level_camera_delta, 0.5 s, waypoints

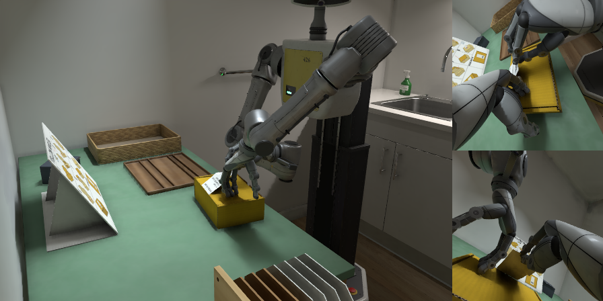R 15 444 1137, -80 50 -34, -46 -87 -20, 0, tips 18 44 133, 25 53 135, 2 55 135, -11 46 129. L 56 494 1040, 16 97 -15, 72 -22 -66, 75, tips 11 -5 134, 25 -96 135, 7 -97 135, -11 -98 131. Base. Camera 1396, 0 33 95, 100 0 0

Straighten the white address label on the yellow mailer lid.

R495472498t494532483i493477488m504489494r500500500 L501504500499500498505t500500500i500500500m500491501r500500500 B500500500
